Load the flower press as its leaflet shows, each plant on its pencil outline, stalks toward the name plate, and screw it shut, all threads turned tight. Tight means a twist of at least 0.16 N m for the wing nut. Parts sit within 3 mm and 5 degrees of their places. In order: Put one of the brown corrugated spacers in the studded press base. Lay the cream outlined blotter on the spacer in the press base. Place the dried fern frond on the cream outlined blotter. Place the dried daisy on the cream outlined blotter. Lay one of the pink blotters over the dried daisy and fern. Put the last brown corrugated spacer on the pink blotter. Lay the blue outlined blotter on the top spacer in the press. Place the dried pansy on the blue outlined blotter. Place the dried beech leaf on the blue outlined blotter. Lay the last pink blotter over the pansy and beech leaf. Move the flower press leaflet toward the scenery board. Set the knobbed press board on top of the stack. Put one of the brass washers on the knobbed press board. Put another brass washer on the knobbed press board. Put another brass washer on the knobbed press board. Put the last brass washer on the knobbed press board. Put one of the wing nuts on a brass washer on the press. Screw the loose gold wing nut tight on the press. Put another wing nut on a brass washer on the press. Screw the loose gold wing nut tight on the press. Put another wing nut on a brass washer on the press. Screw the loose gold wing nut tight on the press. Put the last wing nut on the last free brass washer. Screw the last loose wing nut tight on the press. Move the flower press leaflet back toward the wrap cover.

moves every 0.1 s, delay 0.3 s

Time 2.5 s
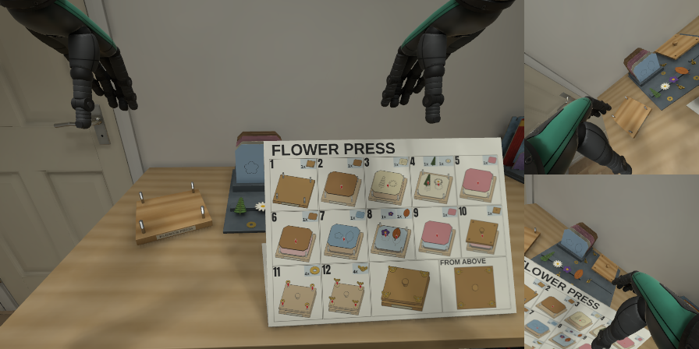C526 R552520341500600500500500600096t515488623i521606624m504606625r487607622l472604602e601519265 L440521337500600499501499400096t515512623i521394624m504394625r487393622l472396602e390520264 E499513

hold
R500498499 L500498499
Re498503502 Le502502503
R500498499e497507505 L500498499e503507505
Re495511507 Le504512508
Re494511508 Le506512508
Re493514509 Le506513509
Re493513509 L500498499e506513509
R499498499e494511508 L500498499e506511508
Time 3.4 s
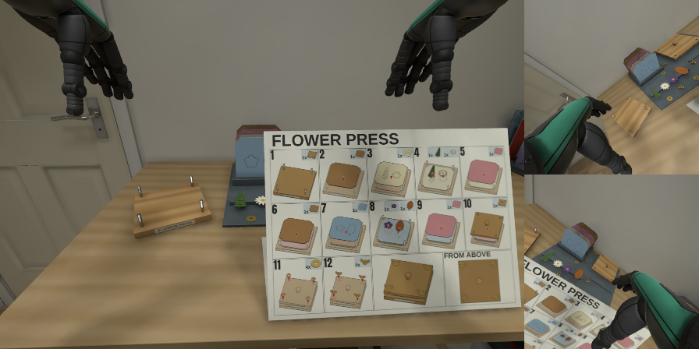C528 R552514338500600500500500600096t515488623i521606624m504606625r487607622l472604602e599517265 L440515334500600499501499400096t515512623i521394624m504394625r487393622l472396602e391517264 E499513

R500500499e495509506 L500500499e505509507
R500501500e497506504 L500501500e503506505
R500500499 L500500500
L500499499
hold
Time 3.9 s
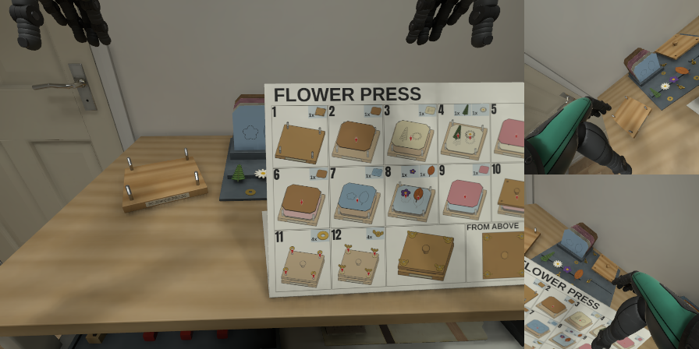C531 R552502332501600500500500600096t515488623i521606624m504606625r487607622l472604602e597510262 L440503328500600499501499400096t515512623i521394624m504394625r487393622l472396602e394510261 E499513

hold
hold
hold
B500503497
B500511489
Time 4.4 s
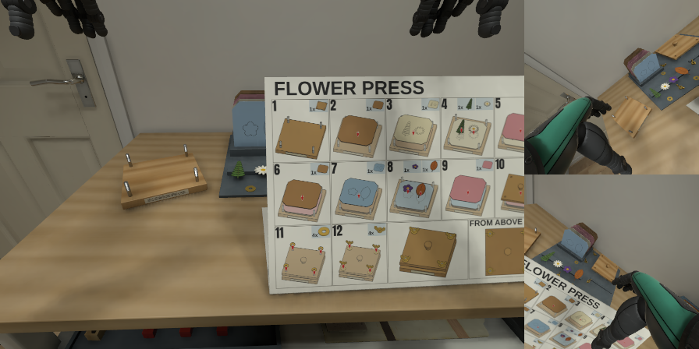C531 R552502332501600500500500600096t515488623i521606624m504606625r487607622l472604602e597510262 L440503328500600499501499400096t515512623i521394624m504394625r487393622l472396602e394510261 E499513

B501523478
R497499500 B502534468
B503544459
B504552451
B505559443
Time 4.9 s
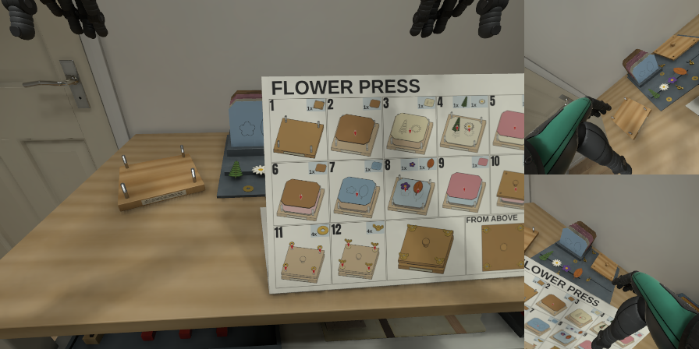C531 R552502332500600500500500600096t515488623i521606624m504606625r487607622l472604602e595510261 L440502328499600499501499400096t515512623i521394624m504394625r487393622l472396602e392510263 E499513

B505564438
B506569434
B506571432
B507571432
B506569434
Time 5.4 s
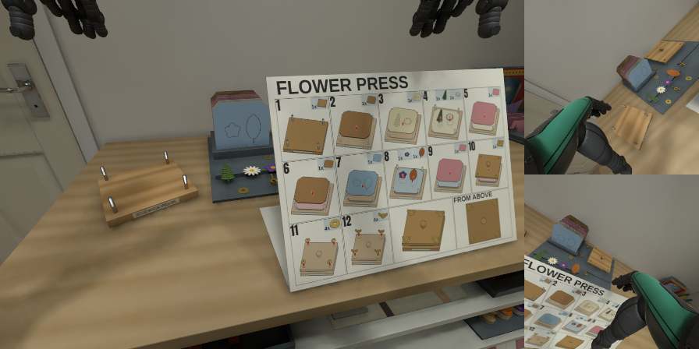C531 R552502332500600500500500600096t515488623i521606624m504606625r487607622l472604602e594510260 L440503328500600499501499400096t515512623i521394624m504394625r487393622l472396602e392510264 E499513

B506565438
B504559443
B504552450
B503543458
B502533468
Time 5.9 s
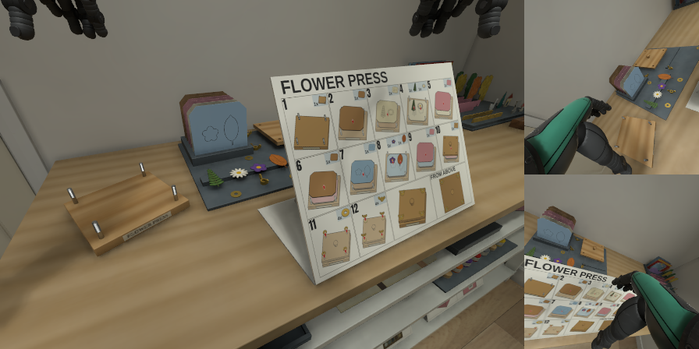C531 R552502332501600500500500600096t515488623i521606624m504606625r487607622l472604602e596510260 L440503328500600499501499400096t515512623i521394624m504394625r487393622l472396602e393510263 E499513

B501522479
B500512490
hold
hold
hold
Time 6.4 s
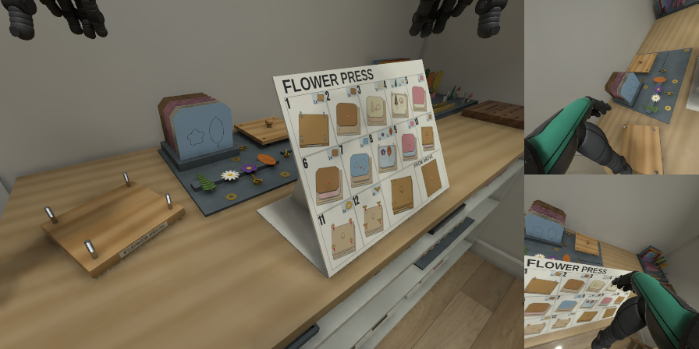C531 R552502332501600500500500600096t515488623i521606624m504606625r487607622l472604602e597510262 L440503328500600499501499400096t515512623i521394624m504394625r487393622l472396602e394510261 E499513

hold
hold
hold
hold
hold
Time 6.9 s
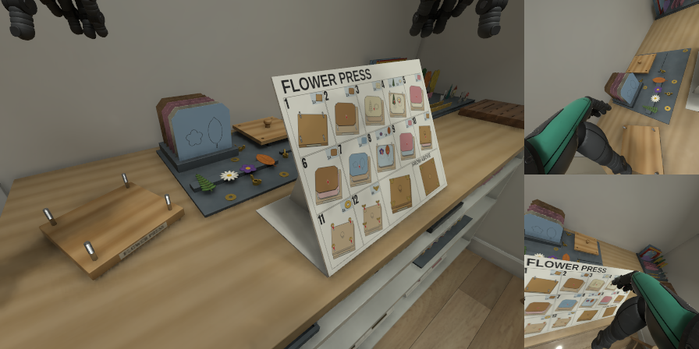C531 R552502332501600500500500600096t515488623i521606624m504606625r487607622l472604602e597510262 L440503328500600499501499400096t515512623i521394624m504394625r487393622l472396602e394510261 E499513

hold
Li501500500r500516501l500505502
Li502500500m501500500r500543492l502529507
Lm502500500r502563465l506558492
Li502500500r503549448l507559464
Lr502524456l505535455
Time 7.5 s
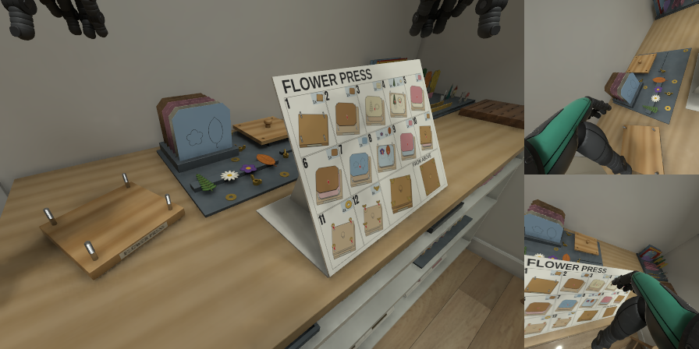C531 R552502332501600500500500600096t515488623i521606624m504606625r487607622l472604602e597510262 L440503328500600499501499400096t515512623i522395624m504394625r487411622l472404606e394510261 E499513

Lr501504479l501508466
Ll500499486
R501500499 Lt500499500i500504501m500502500r500499496l501500494
R508499491504500500500 L503505498502497496500t500493501i500510501m500507500
R518497480508500500500 L507511496504493492500t500489501i500514501m500512500
